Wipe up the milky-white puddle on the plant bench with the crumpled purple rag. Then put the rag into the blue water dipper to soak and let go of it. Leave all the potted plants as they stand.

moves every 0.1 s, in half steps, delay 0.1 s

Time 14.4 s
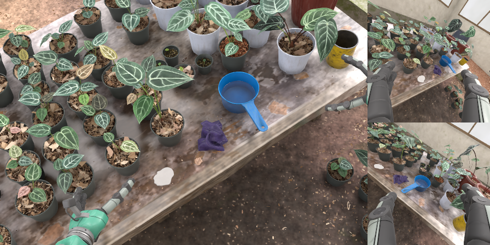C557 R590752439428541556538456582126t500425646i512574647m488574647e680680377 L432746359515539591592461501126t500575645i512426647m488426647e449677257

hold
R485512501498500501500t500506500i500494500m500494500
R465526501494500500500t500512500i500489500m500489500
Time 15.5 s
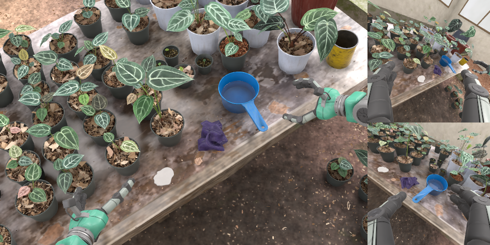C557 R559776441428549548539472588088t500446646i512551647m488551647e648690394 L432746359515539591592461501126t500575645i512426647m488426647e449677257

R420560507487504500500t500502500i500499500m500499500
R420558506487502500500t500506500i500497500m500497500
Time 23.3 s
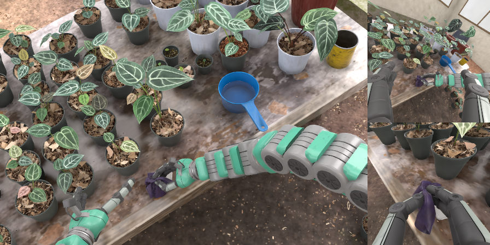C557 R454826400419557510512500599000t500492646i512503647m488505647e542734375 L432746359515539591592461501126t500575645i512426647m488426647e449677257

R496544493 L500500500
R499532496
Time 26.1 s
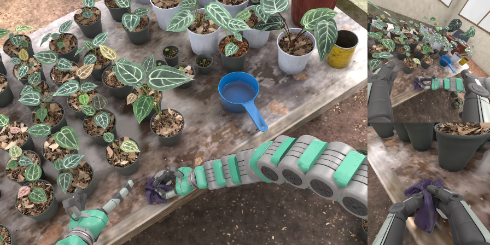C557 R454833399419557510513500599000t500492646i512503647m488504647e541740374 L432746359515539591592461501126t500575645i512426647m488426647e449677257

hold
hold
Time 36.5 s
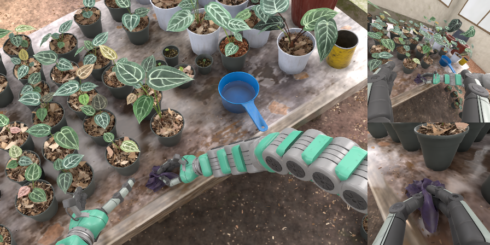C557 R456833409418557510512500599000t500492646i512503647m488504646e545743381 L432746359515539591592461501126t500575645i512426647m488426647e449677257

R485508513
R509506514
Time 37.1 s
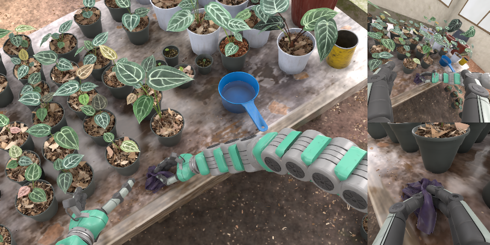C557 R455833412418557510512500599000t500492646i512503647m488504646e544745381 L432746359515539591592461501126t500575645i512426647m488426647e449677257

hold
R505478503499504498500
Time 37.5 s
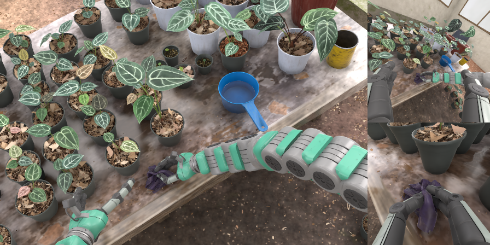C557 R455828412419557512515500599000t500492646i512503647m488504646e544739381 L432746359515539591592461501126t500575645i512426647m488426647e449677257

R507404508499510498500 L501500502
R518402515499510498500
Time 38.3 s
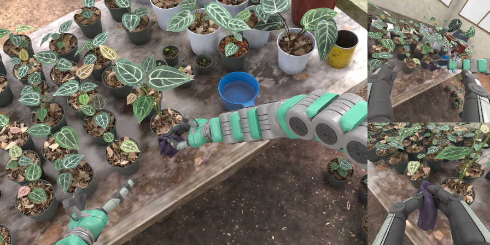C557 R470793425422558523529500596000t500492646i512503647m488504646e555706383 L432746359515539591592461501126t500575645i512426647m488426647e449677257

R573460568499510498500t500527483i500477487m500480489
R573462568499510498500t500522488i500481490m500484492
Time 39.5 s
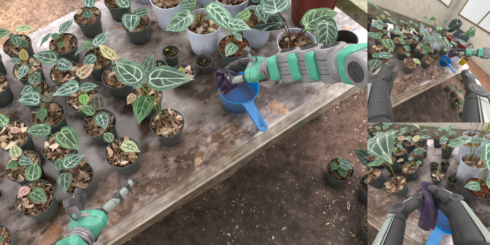C557 R516777474431560540550500586000t500492646i512503647m488504647e589692406 L432746359515539591592461501126t500575645i512426647m488426647e449677257

R540500558500508500500
R533498548500506500500
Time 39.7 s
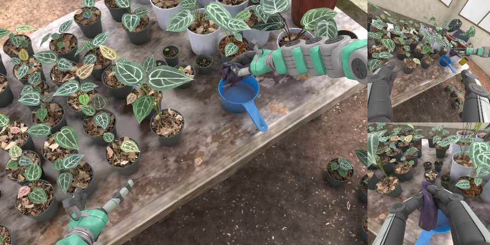C557 R522777481432560542553500585000t500492646i512503647m488504647e593694409 L432746359515539591592461501126t500575645i512426647m488426647e449677257

R525500536500504500500
R513498521
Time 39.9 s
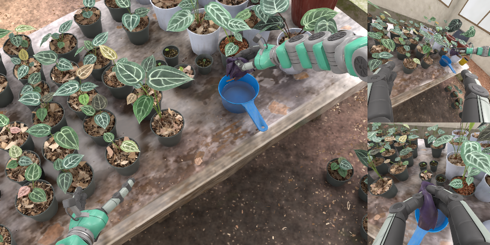C557 R526777487433560543555500584000t500492646i512503647m488504647e596696413 L432746359515539591592461501126t500575645i512426647m488426647e449677257

R503498508503502501500
R498498501
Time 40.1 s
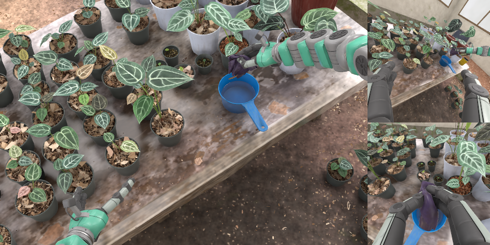C557 R526777488433560544555500583000t500492646i512503647m488504647e596696413 L432746359515539591592461501126t500575645i512426647m488426647e449677257

hold
hold
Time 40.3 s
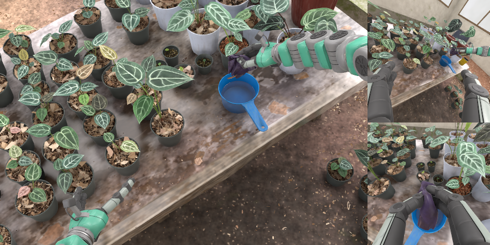C557 R526777488433560545555500583000t500492646i512503647m488504647e596696413 L432746359515539591592461501126t500575645i512426647m488426647e449677257

R500500500
hold
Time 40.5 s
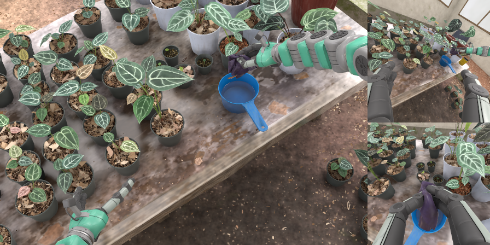C557 R526777488433560545555500583000t500492646i512503647m488504647e596696413 L432746359515539591592461501126t500575645i512426647m488426647e449677257

hold
hold
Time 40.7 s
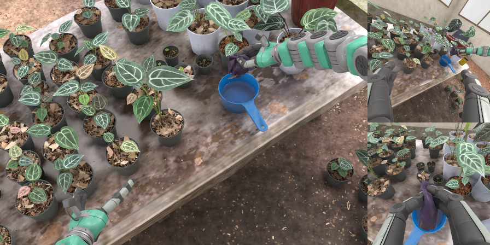C557 R526777488433560545555500583000t500492646i512503647m488504647e596696413 L432746359515539591592461501126t500575645i512426647m488426647e449677257

hold
hold
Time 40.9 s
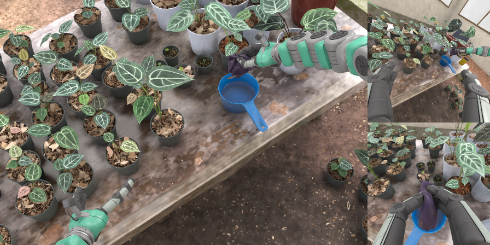C557 R526777488433560545555500583000t500492646i512503647m488504647e596696413 L432746359515539591592461501126t500575645i512426647m488426647e449677257

hold
hold
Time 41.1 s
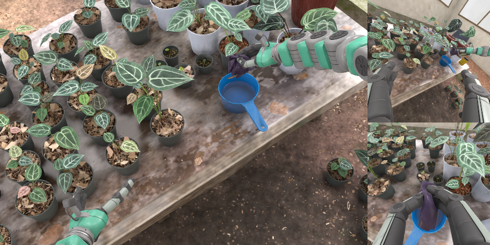C557 R526777488433560545555500583000t500492646i512503647m488504647e596696413 L432746359515539591592461501126t500575645i512426647m488426647e449677257

hold
hold
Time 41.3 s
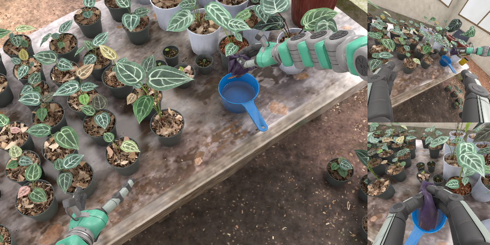C557 R526777488433560545555500583000t500492646i512503647m488504647e596696413 L432746359515539591592461501126t500575645i512426647m488426647e449677257

hold
hold
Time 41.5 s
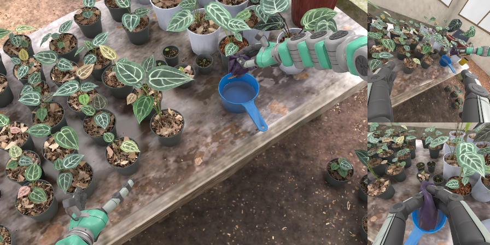C557 R526777488433560545555500583000t500492646i512503647m488504647e596696413 L432746359515539591592461501126t500575645i512426647m488426647e449677257

hold
hold
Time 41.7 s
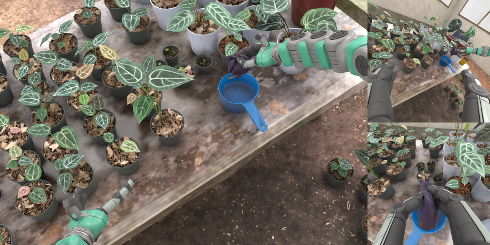C557 R526777488433560545555500583000t500492646i512503647m488504647e596696413 L432746359515539591592461501126t500575645i512426647m488426647e449677257

hold
hold
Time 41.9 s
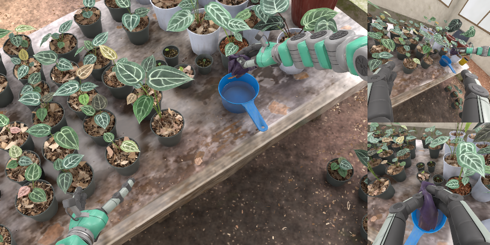C557 R526777488433560545555500583000t500492646i512503647m488504647e596696413 L432746359515539591592461501126t500575645i512426647m488426647e449677257

hold
hold
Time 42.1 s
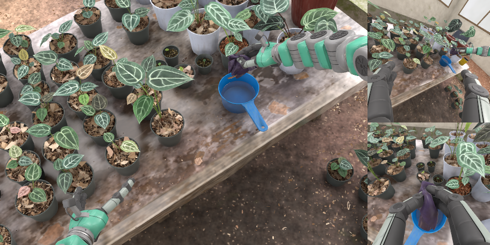C557 R526777488433560545555500583000t500492646i512503647m488504647e596696413 L432746359515539591592461501126t500575645i512426647m488426647e449677257

hold
hold
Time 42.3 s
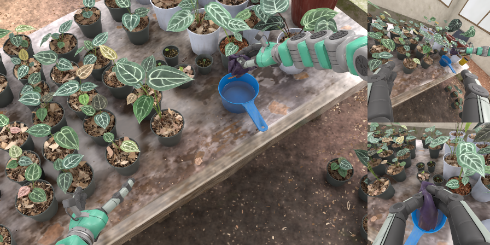C557 R526777488433560545555500583000t500492646i512503647m488504647e596696413 L432746359515539591592461501126t500575645i512426647m488426647e449677257

hold
hold
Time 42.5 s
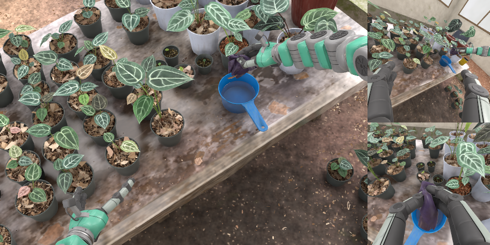C557 R526777488433560545555500583000t500492646i512503647m488504647e596696413 L432746359515539591592461501126t500575645i512426647m488426647e449677257

hold
hold
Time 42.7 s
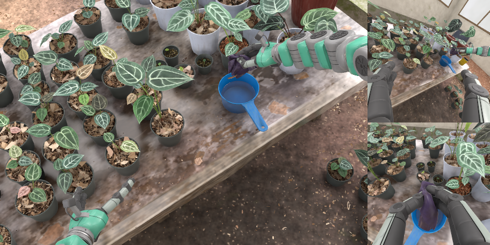C557 R526777488433560545555500583000t500492646i512503647m488504647e596696413 L432746359515539591592461501126t500575645i512426647m488426647e449677257

hold
hold
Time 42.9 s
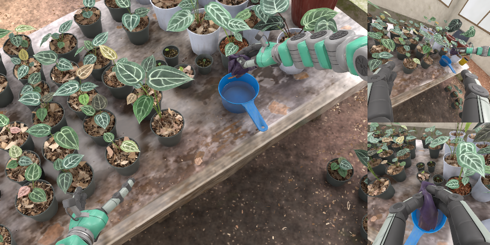C557 R526777488433560545555500583000t500492646i512503647m488504647e596696413 L432746359515539591592461501126t500575645i512426647m488426647e449677257

hold
hold
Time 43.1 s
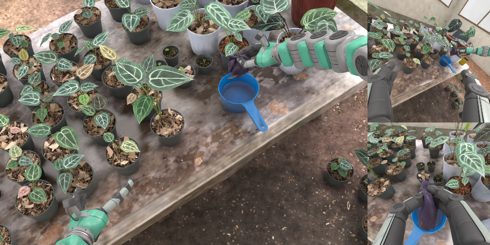C557 R526777488433560545555500583000t500492646i512503647m488504647e596696413 L432746359515539591592461501126t500575645i512426647m488426647e449677257

hold
hold
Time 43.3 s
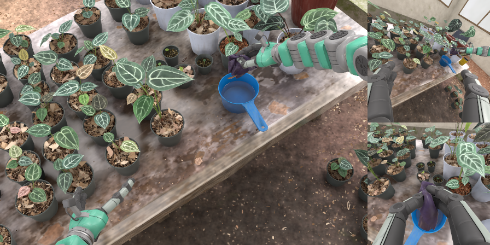C557 R526777488433560545555500583000t500492646i512503647m488504647e596696413 L432746359515539591592461501126t500575645i512426647m488426647e449677257

hold
hold
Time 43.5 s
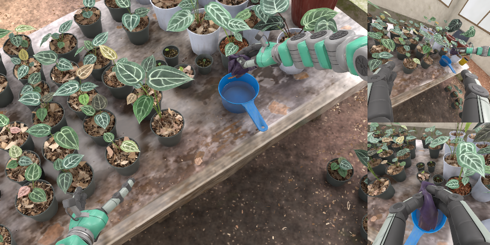C557 R526777488433560545555500583000t500492646i512503647m488504647e596696413 L432746359515539591592461501126t500575645i512426647m488426647e449677257

hold
hold
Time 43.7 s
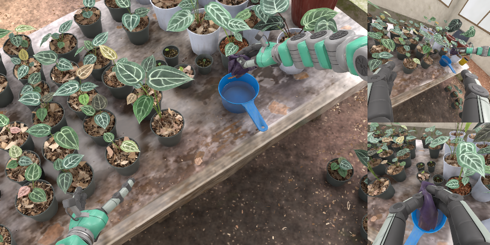C557 R526777488433560545555500583000t500492646i512503647m488504647e596696413 L432746359515539591592461501126t500575645i512426647m488426647e449677257

hold
hold
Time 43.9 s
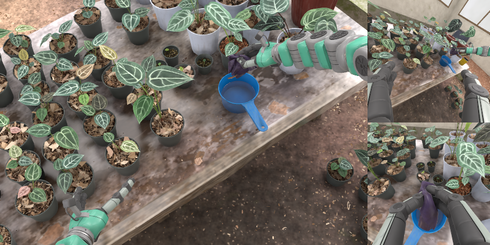C557 R526777488433560545555500583000t500492646i512503647m488504647e596696413 L432746359515539591592461501126t500575645i512426647m488426647e449677257

hold
hold
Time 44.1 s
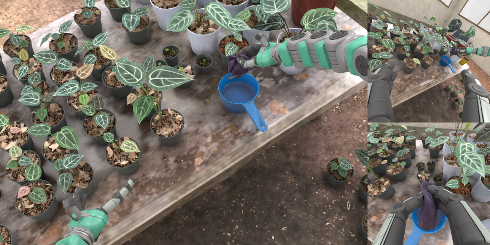C557 R526777488433560545555500583000t500492646i512503647m488504647e596696413 L432746359515539591592461501126t500575645i512426647m488426647e449677257

hold
hold
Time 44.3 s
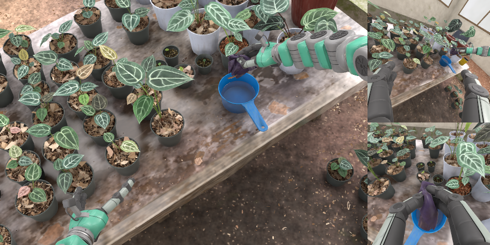C557 R526777488433560545555500583000t500492646i512503647m488504647e596696413 L432746359515539591592461501126t500575645i512426647m488426647e449677257

hold
hold
